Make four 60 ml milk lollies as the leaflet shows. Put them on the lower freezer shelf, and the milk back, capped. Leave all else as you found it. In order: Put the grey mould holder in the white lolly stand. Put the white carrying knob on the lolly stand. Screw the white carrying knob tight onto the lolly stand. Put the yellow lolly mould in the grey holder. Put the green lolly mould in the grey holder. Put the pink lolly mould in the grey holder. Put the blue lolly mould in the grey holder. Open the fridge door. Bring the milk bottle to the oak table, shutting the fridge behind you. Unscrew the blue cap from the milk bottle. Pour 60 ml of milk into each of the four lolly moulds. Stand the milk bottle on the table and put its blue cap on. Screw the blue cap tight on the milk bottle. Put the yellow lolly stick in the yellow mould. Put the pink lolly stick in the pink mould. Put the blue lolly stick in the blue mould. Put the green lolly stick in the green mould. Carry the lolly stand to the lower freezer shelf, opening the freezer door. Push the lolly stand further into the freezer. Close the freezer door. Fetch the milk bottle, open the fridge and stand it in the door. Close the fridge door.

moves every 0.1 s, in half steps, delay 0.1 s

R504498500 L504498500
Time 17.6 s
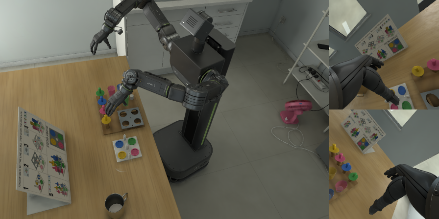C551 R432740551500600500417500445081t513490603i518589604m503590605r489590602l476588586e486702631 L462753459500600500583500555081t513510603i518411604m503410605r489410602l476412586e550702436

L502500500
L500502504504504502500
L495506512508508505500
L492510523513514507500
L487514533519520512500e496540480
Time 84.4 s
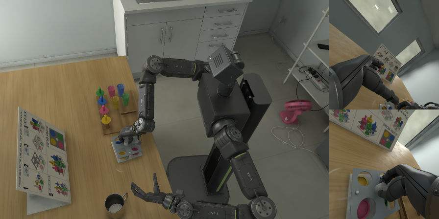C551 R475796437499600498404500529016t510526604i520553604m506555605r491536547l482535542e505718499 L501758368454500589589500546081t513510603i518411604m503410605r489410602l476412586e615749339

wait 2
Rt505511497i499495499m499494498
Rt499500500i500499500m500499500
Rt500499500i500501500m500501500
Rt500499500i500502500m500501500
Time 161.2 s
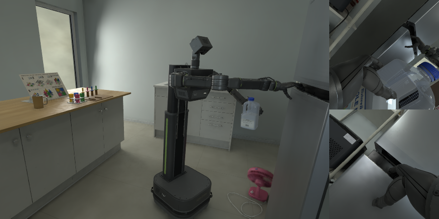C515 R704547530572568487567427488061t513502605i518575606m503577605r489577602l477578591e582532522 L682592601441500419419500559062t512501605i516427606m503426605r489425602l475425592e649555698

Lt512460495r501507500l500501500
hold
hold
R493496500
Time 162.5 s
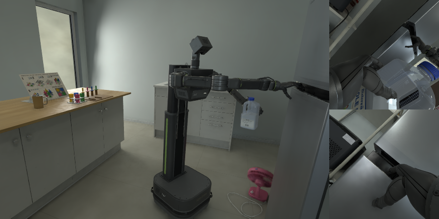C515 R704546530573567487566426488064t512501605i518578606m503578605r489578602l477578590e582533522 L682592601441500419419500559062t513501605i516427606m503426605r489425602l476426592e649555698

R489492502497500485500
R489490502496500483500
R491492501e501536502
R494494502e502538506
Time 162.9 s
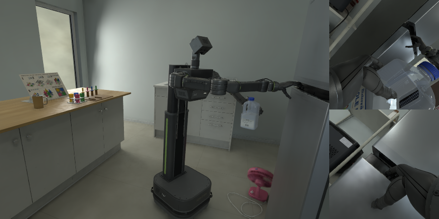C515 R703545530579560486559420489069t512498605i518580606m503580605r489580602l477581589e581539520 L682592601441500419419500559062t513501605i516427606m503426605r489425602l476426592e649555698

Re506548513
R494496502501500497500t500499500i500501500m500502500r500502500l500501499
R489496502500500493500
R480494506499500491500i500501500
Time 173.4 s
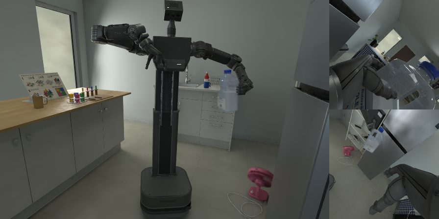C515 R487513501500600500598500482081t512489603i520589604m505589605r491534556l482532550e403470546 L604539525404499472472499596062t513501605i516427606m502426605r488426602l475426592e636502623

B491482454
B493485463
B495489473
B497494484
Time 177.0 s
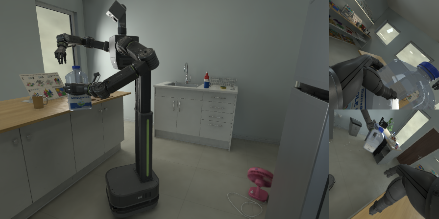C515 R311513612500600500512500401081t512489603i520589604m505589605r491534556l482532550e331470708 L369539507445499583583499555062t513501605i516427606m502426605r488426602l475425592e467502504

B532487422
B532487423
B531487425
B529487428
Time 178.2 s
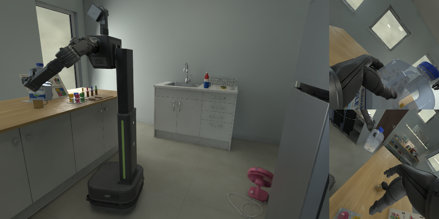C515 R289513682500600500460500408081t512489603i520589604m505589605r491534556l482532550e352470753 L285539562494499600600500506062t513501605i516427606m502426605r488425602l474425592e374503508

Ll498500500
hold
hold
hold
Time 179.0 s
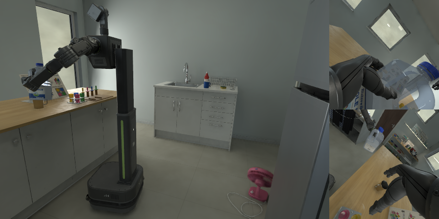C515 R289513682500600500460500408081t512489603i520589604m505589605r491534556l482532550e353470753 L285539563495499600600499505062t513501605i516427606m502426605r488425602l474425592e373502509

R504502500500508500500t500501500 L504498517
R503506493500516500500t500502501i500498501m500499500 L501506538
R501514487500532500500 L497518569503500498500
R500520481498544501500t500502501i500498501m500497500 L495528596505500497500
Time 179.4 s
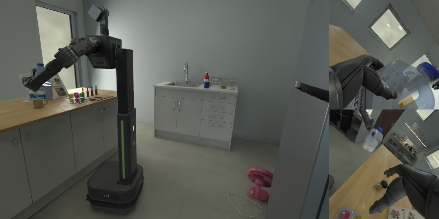C515 R289514681500600500456500410081t512490603i520589604m505589605r491534556l482532550e353470753 L285540565495499600600500505062t513501605i516427606m502426605r488425602l474425592e372503509

R501524476498554501500m500498500 L495534615505502497500
R500526471500560500500t500503501i500498501m500498500 L494538623505502497500
R501526468500562500500t500503501m500498500 L494540628505502497500t502459495r501505500l503501500
R501526468498562501500t500510502i500495501m500495500r500500498l500501499e465482472 L494540628505502497500
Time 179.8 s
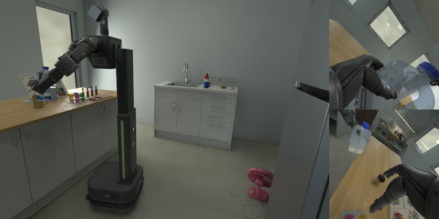C515 R288518677501600500431501427081t512492604i520586605m505587605r491534556l482532550e351468752 L283546583495496600600499504062t513501605i516427606m502426605r488425602l474425592e369516514

R499528469499562503500t500502500i500499500m499500500r501500500l500501500e461482468 L494540628
R499528469499562503500t500508501i500498500m500496500r500500499l500500499 L494538628503502498500t510459495m501511498r501506500l500503501
R499526469499564503500t500497499i500501499m500499500r500500501l500500501 L494538628505502497500t509459495r501505500l500503501
R499526469498564501500t500502500i500499500m500497500l501500500 L494538628
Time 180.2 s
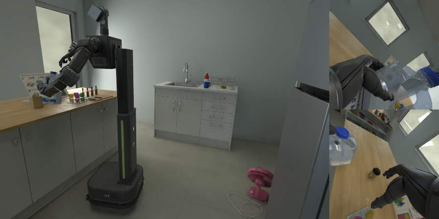C515 R287524671501600501407501463070t512500606i520582606m505583605r492534555l482533549e342465745 L281556608497493600600498503062t506501604i516427606m502426605r489423602l476423591e363536528

R499526469498564501500t501512501i500494501m500493500r500500498l501500499 L494538628505500497500
R500526467498562501500t500501499i500497500m500497500r500500501l501500500e437492431 L494538628504500500500
R500526467499562503500t500503500i500497500m500497500r500500499e438474419 L494540623506502498500
R500526467501562502500t500493499i500502499m500501500r500500501l500500501e441460405 L495540615
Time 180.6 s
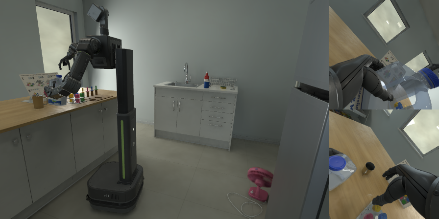C515 R287528666501600500400501496060t513506606i520578606m505578605r492534554l482533549e334465737 L279562627497490599600498503062t504501604i516427606m502426605r489423602l477422591e359545541

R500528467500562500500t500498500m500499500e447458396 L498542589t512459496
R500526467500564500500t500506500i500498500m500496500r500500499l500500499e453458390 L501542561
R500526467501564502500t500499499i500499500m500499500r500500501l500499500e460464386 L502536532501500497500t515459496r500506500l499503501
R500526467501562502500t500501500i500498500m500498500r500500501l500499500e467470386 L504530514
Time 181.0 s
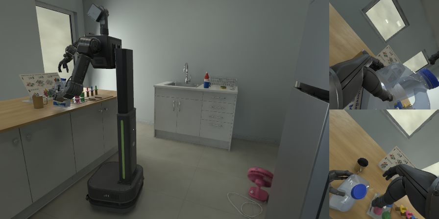C515 R286534660500600499408501538060t513505605i520578606m505576605r492534555l482533550e323456715 L278572645498488599600498502061t503500604i517427606m502426605r489423602l477422591e355553558

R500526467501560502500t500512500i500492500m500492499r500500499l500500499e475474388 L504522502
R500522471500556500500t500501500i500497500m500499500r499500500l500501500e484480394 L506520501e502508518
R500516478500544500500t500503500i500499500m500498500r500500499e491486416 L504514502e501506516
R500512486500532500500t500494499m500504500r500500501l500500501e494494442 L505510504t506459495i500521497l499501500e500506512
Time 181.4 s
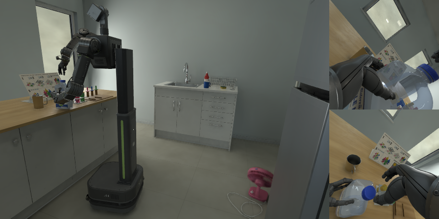C515 R285539655500600500424500566049t513510605i520573606m505571605r492534555l482533549e320453700 L278576645498488599600497502062t510500605i517426606m503426605r489424602l476425592e355554560

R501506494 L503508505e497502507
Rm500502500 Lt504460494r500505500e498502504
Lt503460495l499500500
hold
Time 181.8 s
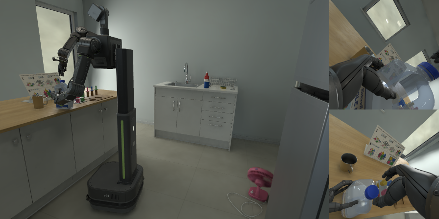C515 R285540652500600500434500576057t513505604i520574606m505575605r492534556l482533550e319452693 L278576645498487599600498502062t511500605i518426605m503426605r489425602l477425592e355554561

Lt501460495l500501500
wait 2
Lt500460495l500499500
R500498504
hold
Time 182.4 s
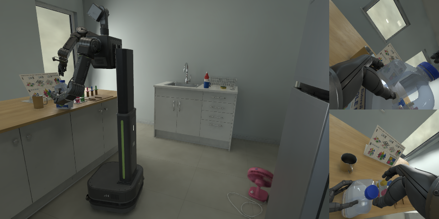C515 R285540652500600500434500575058t513504604i520574606m505575605r492534556l482533550e319452693 L278576645498487599600497501062t510500605i518426605m503426605r489425602l477425592e355554561

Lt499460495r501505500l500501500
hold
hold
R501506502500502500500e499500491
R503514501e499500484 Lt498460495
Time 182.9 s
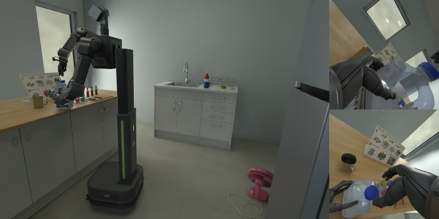C515 R285540652500600500435500576058t513504604i520574606m505575605r492534556l482533550e319452693 L278576645498487599600497501062t510500605i518426605m503426605r490424602l478425592e355554561

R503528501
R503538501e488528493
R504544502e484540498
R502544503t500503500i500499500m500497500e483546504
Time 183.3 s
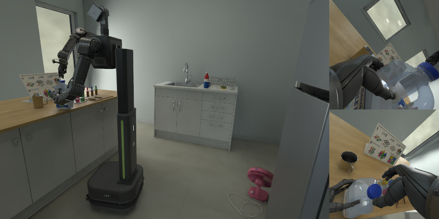C515 R285545652500600500435500576058t513504604i520575606m505575605r492534556l482533550e319454691 L278576645498487599600497501062t509500605i518426605m503426605r490424602l477425592e355554561

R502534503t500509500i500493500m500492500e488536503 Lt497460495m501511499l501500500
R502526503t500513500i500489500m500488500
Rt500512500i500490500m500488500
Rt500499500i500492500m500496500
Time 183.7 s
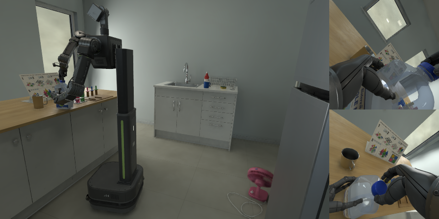C515 R285552652500600500435500576040t513512605i520566606m505565605r492534556l482533550e316460691 L278576645498487599600496501062t509500605i518426605m504426605r490424602l478425591e355554560

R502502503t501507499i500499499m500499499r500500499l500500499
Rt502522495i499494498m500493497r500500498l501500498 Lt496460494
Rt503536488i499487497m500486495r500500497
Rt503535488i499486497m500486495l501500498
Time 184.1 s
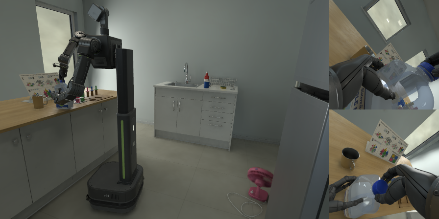C515 R285552652500600500435500576035t513515604i519563605m505562605r492534554l482533549e316461691 L278576645498487599600496501061t509500605i518426605m504426606r490424602l478425591e355554561

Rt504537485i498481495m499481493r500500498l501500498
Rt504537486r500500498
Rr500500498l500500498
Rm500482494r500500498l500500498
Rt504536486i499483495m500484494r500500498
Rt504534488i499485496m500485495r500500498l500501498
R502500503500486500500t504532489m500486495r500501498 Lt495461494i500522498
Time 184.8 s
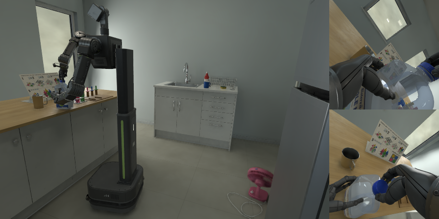C515 R285552652500600500435500576033t512515604i519562605m504561605r492533550l482533545e316461691 L278576645498487599600496501061t509500605i518426605m504426606r490424602l478424591e355554561

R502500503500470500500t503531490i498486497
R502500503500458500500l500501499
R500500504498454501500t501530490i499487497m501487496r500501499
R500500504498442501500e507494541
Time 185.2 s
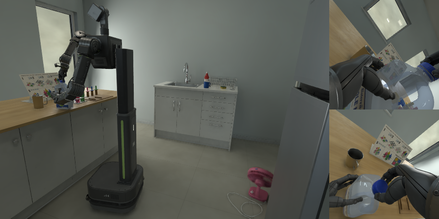C515 R285552652500600500423500563033t516515604i519562605m504560605r492534548l482534543e317459694 L278576645498487599600496502061t508500605i518426605m504426606r490424602l478424591e355554560

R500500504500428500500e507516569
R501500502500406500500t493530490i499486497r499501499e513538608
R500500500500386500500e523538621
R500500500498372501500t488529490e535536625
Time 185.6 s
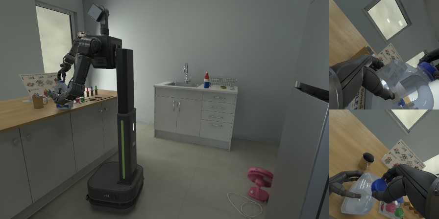C515 R285552652501600500405501531032t522516604i519563605m504559605r492535547l482535543e318461704 L278577645497487599600496502061t508500605i518426605m504425606r490424602l478424591e356554561

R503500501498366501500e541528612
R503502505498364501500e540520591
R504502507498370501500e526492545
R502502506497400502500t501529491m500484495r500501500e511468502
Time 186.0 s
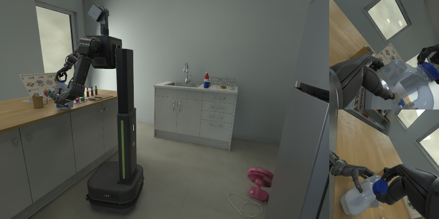C515 R285552652501600501411501454033t510516604i520562605m505562605r491536547l482535543e324466723 L278577645497487599600496502061t508500605i518426605m504425606r490424602l478424591e356554561

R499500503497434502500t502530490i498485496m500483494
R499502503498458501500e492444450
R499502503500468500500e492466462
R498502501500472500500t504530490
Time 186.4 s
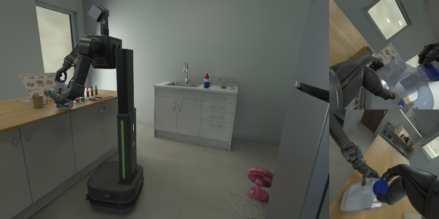C515 R285552652499600500444499417033t509517604i521562605m505563605r491536547l482535543e325459721 L278577645498487599600496502061t508500605i518426605m504425606r490424602l478424591e356554561

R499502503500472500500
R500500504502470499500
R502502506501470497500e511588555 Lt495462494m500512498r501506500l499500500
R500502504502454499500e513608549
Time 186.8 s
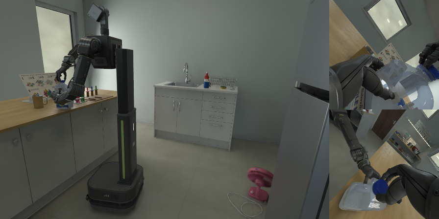C515 R285552652499600500460500408033t511516604i521562605m505562605r491536547l482535543e325465725 L278577645497487599600496502061t508499605i518426605m504425606r490424602l478424591e356554561

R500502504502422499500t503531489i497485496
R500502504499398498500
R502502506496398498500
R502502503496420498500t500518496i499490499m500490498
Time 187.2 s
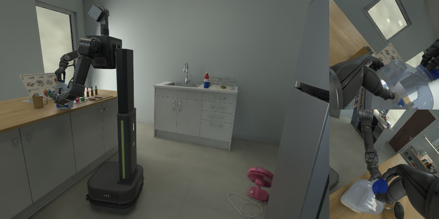C515 R285552652499600502499502400033t513517604i520563605m505562605r491536547l482535543e326483730 L278576645497487599600496502061t508499605i518426605m504425606r490424602l478424591e356554561

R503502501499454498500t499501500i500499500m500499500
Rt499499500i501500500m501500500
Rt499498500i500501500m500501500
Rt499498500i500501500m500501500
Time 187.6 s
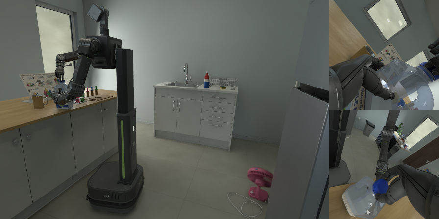C515 R285552652500600499534500406037t513515604i521565605m505564605r491536547l482535543e323489725 L278577645498487599600495502061t508499605i518426605m504425606r491424602l478424591e356554561

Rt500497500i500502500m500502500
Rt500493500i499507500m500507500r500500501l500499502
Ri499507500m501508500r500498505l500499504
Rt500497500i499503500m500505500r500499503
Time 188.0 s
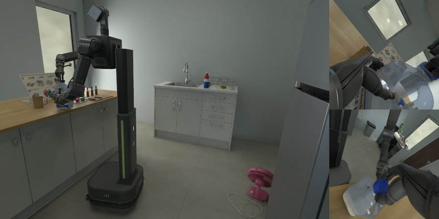C515 R285552652500600500534500406044t512511604i521568605m505568605r491536547l482534543e323489725 L278577645498487599600496502061t508499605i518426605m504425606r491424602l478424591e356554560

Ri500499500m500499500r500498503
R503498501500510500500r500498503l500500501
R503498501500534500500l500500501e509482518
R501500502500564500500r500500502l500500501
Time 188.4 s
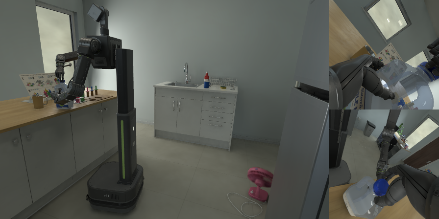C515 R285552652500600500531500405050t512508604i520570605m505570605r491533553l481534547e324488727 L278577645498487599600496502061t508499605i518426605m504425606r491424602l478424591e356554560

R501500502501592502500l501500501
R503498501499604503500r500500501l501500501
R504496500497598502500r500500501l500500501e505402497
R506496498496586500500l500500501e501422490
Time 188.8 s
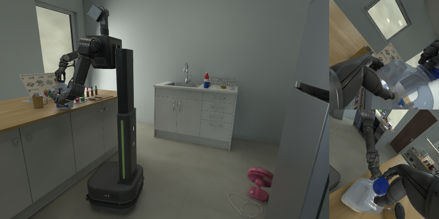C515 R284553653500600502485502401049t512508604i520570605m505570605r492533554l482534548e327481731 L278577645498487599600496502061t508499605i518426605m504425606r491424602l478424591e356554560

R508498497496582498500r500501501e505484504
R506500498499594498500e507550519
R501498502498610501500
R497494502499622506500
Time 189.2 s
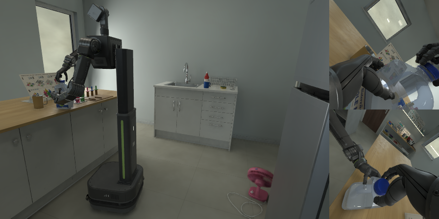C515 R286553652502600501437502422049t512508604i520570605m505570605r492534555l482534549e327475731 L278577645498487599600496502061t508499605i518426605m504425606r491424602l478424591e356554561

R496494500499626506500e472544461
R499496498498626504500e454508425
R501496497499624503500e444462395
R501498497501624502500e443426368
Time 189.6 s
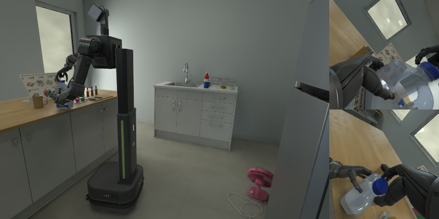C515 R285552652501600499401501485049t512508604i520570605m505570605r492534555l482534549e324484727 L278577646498487599600496502061t508499605i518426605m504425606r491424602l478424591e356554561

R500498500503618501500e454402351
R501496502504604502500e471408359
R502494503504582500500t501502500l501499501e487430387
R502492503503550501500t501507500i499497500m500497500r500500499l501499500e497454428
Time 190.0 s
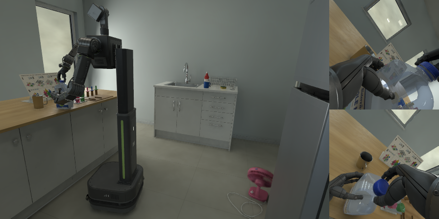C515 R285553652500600498415501553049t512508604i520570605m505570605r492534555l482534549e316470704 L278577645498487599600495502061t508499605i518426605m504425606r491424602l478424591e356554561

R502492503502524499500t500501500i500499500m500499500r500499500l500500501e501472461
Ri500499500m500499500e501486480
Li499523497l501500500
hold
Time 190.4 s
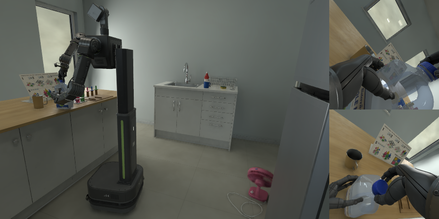C515 R285552652499600499429500570045t513511604i520569605m505569605r492533555l482533550e316463695 L278577645498487599600496502061t508499605i518426605m504425606r491424602l478424591e356554561

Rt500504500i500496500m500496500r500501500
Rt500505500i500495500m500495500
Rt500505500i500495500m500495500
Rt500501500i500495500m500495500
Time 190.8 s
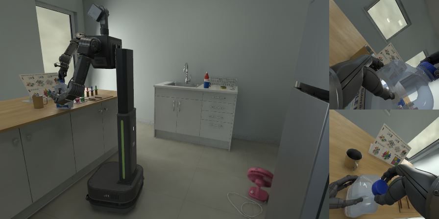C515 R285552652500600500429500570039t513513604i520565605m505565605r492534556l482533551e316463695 L278576645498487599600495502061t508499605i518426605m504425606r491424602l479424591e356554561

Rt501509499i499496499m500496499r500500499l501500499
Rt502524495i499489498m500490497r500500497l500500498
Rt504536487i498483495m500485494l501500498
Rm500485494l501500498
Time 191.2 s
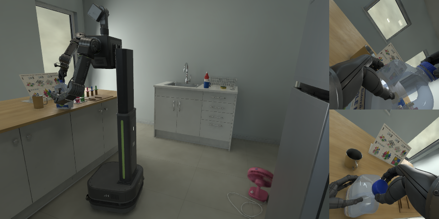C515 R285552652500600500429500570034t513515604i520563605m505562605r492534554l482533549e316463695 L278576645498487599600495502061t508499605i518426605m504425606r491424602l479424591e356554561

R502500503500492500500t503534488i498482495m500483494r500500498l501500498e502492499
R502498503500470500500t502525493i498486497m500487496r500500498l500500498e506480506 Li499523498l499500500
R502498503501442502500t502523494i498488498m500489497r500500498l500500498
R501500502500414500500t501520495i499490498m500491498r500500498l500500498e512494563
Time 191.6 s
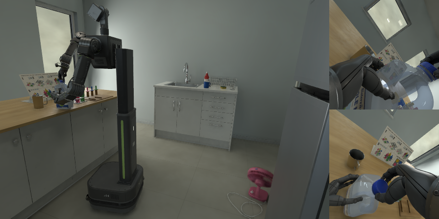C515 R285552652500600500419500558034t513516604i520562605m505562605r492534551l482533546e317460696 L278576645498487599600496502061t508499605i518426605m504425606r490424602l478424591e356554561

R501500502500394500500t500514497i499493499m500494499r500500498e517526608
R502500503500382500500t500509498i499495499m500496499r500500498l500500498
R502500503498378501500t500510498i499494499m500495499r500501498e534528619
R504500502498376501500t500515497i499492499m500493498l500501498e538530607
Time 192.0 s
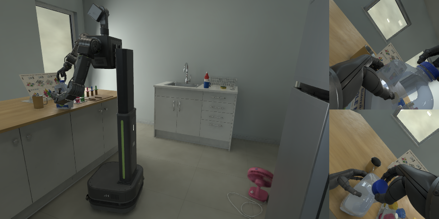C515 R285552652501600500400501504035t513515604i520563605m505562605r492534549l482533544e319463709 L278576645498487599600496502061t508499605i518426605m504425606r490424602l478424591e356554561

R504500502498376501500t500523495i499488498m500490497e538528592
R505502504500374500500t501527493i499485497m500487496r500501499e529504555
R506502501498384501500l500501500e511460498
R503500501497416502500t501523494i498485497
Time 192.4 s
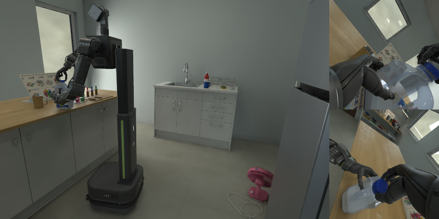C515 R285552652501600502425502434033t513517604i521563605m505563605r492535547l482534543e325465724 L278576646498487599600496502061t508499605i518426606m504425606r491424602l478424591e356554561

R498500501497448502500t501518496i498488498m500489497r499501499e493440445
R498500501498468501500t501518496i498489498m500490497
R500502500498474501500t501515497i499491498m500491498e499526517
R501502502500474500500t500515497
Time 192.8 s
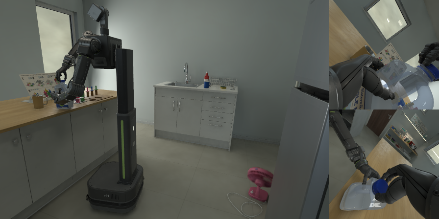C515 R285551652500600500451500413034t513516604i520563606m505562605r491536547l482535543e325456718 L278576645498487599600496502061t508499605i518426606m504425606r491424602l478424591e356554561

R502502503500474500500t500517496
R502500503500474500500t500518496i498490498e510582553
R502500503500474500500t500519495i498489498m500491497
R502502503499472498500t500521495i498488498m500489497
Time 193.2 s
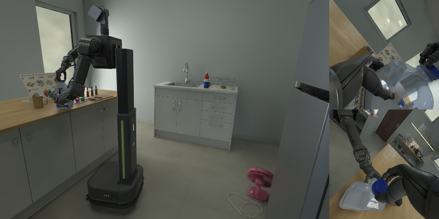C515 R285551652499600500465500406034t514516604i520563605m505562605r491536547l482535543e326467726 L278576646498487599600496502061t507499605i518426606m504425606r491424602l478424591e356554561

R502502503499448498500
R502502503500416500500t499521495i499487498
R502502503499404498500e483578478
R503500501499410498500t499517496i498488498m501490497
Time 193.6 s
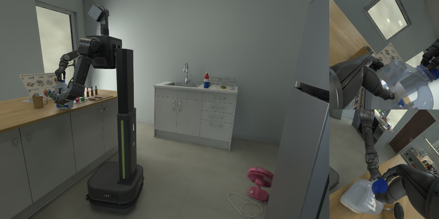C515 R285551652499600501508501400034t513517604i521563606m504563605r491536547l482535543e325483729 L278576646498487599600496502061t507499605i518426606m504425606r491424602l478424591e356554561

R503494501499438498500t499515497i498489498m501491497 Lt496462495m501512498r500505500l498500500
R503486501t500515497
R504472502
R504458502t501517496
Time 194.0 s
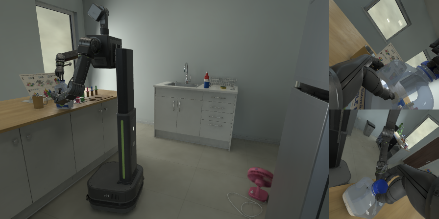C515 R285550652500600500534500406034t512516604i520563606m505563605r491536547l482535543e323486725 L278576646498487599600496502061t508500605i518426606m504425605r490424602l477425592e356554561

R503450501
R503448501e501470502 Le497502502
R502462499t502518496
R503480501
